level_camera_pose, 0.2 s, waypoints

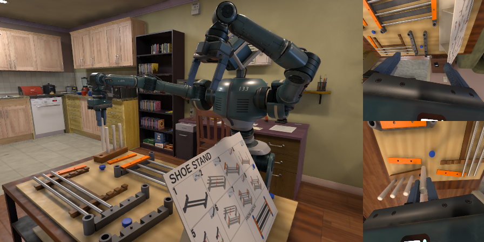R -387 212 979, 0 100 0, -44 0 -90, 16. L 59 16 633, -32 94 -12, 52 7 -85, 110. Base. Camera 436, 0 20 98, 100 0 0
R403553495500600500456500410016 L515504408468594488552507415110 B500500500

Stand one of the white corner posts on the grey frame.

R423550470501600500483500401000 L515504408468594488553507415110
